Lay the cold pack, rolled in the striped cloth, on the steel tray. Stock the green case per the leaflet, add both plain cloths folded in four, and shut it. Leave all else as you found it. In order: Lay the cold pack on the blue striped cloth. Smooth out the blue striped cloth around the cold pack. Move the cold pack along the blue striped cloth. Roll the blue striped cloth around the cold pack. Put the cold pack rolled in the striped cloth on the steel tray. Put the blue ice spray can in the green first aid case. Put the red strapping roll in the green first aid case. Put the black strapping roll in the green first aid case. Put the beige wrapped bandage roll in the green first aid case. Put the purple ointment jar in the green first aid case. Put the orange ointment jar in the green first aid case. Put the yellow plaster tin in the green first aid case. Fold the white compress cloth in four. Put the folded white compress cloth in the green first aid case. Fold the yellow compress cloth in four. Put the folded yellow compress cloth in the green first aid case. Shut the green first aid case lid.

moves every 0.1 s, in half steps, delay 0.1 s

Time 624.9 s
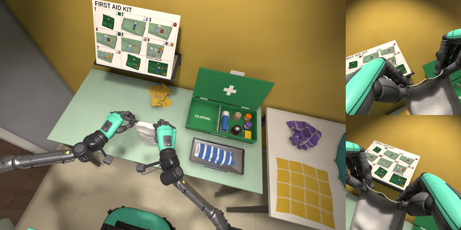C560 R491662330471568567510432573000t513541625i522550626m504551626r487547622l473549610e561683227 L467662335557567547475569432000t517463626i527451625m505448628r488454622l472451610e350644274

hold
hold
hold
hold
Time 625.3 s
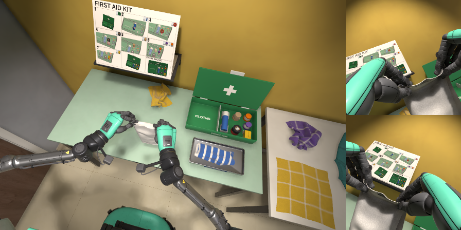C560 R491662330471568567510432573000t513541625i522550626m504551626r487547622l473549610e561683227 L467662335557567547475569432000t517463626i527451625m505448628r488454622l472451610e350644274

hold
B502497500
B507491500
R504500501 B513484500
L509502503 B519477500
B525470500
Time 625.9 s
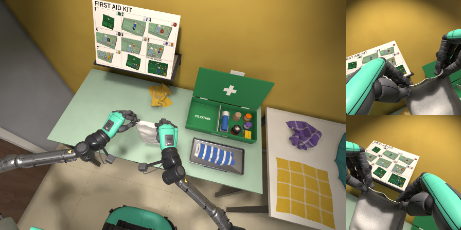C560 R496662332471568568510432573000t513541625i522550626m504551626r487547622l473549610e568683231 L471662337558567547476569432000t517463626i527451625m505448628r488454622l472451610e358644278

B530464501
B533459501
B536455500
B538453500
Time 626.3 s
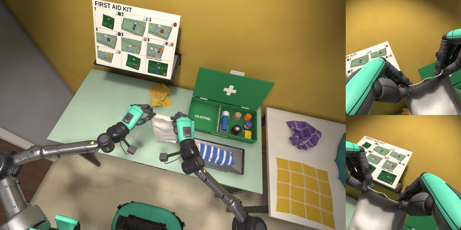C560 R512662340471568567510432573000t513541625i522550626m504551626r487547622l473549610e582683238 L488662345557567547475569432000t517463626i527451625m505448628r488454622l472451610e372644284

B540451500
B540450501
B539451501
B538454500
